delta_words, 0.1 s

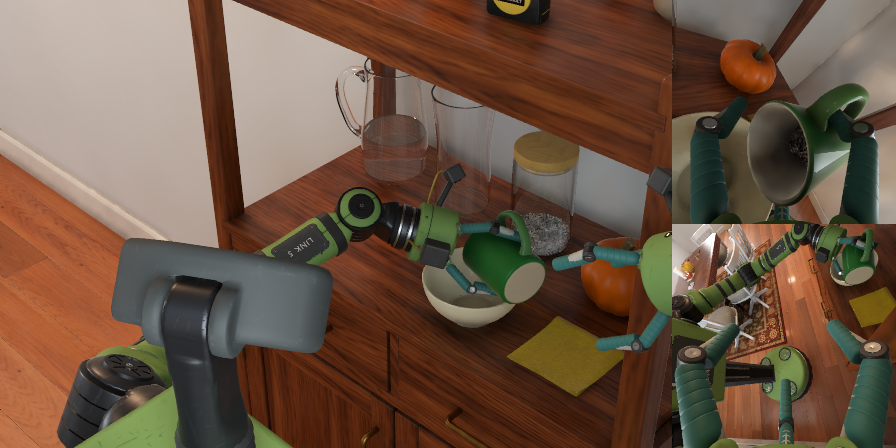R 237 747 931, -67 57 48, 58 0 81, 102. L 210 953 1269, 95 29 -10, 22 -89 -40, 90. Camera 1080, -2 57 82, 100 4 0

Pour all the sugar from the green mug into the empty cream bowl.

R near 1 L left 3 down 2 away 9 tipnear 10 ccw 3 tipright 4 close 10
